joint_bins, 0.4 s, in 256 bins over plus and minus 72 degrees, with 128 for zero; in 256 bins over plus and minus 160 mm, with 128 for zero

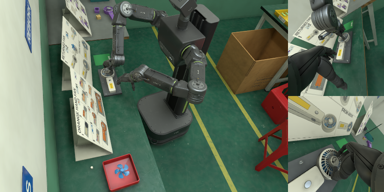R joints 118 3 -138 95 102 -79 154, 500 -101 40, 0 0 -100, 21 -98 0, 19, tips 7 17 91, 14 60 92, 5 38 53, -8 36 47, -18 35 42. L joints 110 57 -109 119 99 -47 -1, 465 128 130, 0 0 -100, -50 87 0, 81, tips 9 11 102, 21 -87 104, 4 -86 106, -11 -87 103, -25 -84 88. Torso joints 620. Base. Camera 872 952 1169, -35 -53 -77, -89 44 9

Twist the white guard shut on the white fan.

145 139 131 150 118 132 113 111 132 118 131 128 138 131 128 128 134 128 127 132 128 126 131 128 130 129 127 131 126 125 255 130 127 129 127 128 129 128 128 128 128 128 128 129 126 127 128 128 128 128
